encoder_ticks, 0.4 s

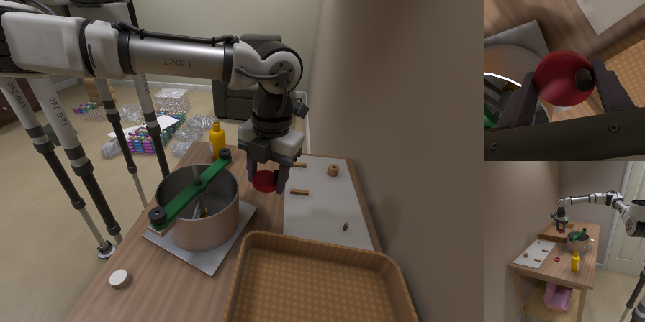R joints 57 101 -96 96 101 -83 131, 767 -88 152, 0 1 -100, 100 -7 0, 56. Torso joints 621. Base. Camera 901 -421 463, -40 70 -59, 87 50 0
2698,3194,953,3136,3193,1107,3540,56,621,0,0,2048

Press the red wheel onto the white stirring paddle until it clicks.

2828,3253,1025,3242,3256,1069,3525,46,622,0,0,2048
